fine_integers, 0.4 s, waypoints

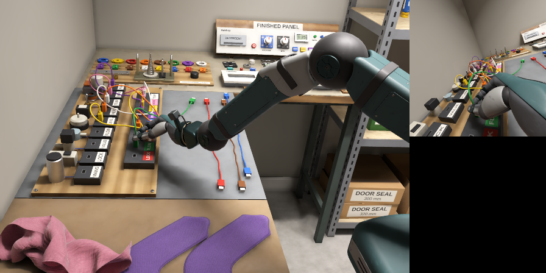R 562 607 66, 4 89 -45, 100 -3 3, 0, tips 18 37 125, 16 56 125, 6 44 75. Base. Camera -386 524 608, 87 -9 -49, -7 -100 6
56216,60702,6634,-15607,-15496,-9968,0,1756,3732,12468,1649,5642,12516,644,4361,7476,0,0,0

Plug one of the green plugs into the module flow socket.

56171,60654,6769,-15727,-15398,-9775,0,1100,3738,12359,1622,5622,12607,648,4300,7337,-3,0,-2
